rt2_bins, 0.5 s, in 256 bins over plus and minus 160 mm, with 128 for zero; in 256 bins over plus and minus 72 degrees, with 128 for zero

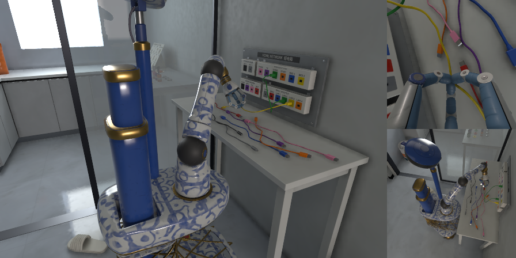R 474 291 52, 31 -53 -79, -39 69 -61, 0, tips 0 -8 134, 7 3 133, -6 2 133. Base. Camera -255 -726 443, 37 84 -39, 91 -41 -1

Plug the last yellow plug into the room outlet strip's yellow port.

0 140 128 108 128 128 121 255 128 128 128 128 128 128 128 128 128 128 128 128
